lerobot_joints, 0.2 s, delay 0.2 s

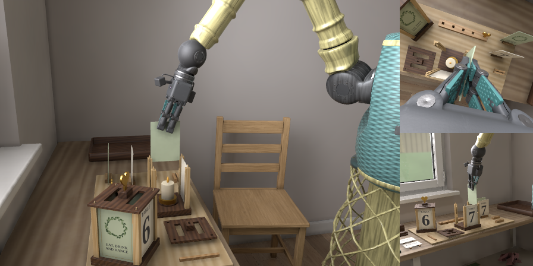R joints 159 18 -27 117 -21 -17 21, 626 -573 1016, 28 -19 -94, -57 -82 0, 1. Torso joints 602. Base. Camera 1324 176 1275, -73 -63 -26, -66 75 3
{"j1.pos": 159.4, "j2.pos": 17.8, "j3.pos": -26.6, "j4.pos": 117.2, "j5.pos": -21.0, "j6.pos": -17.5, "j7.pos": 21.3, "grip.pos": 1, "t1.pos": 602.1, "forward.pos": 0.0, "left.pos": 0.0, "turn_left.pos": 0.0}

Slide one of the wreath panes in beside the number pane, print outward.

{"j1.pos": 158.0, "j2.pos": 18.0, "j3.pos": -26.6, "j4.pos": 117.4, "j5.pos": -20.9, "j6.pos": -15.8, "j7.pos": 21.5, "grip.pos": 0, "t1.pos": 602.0, "forward.pos": 0.0, "left.pos": 0.0, "turn_left.pos": 0.0}
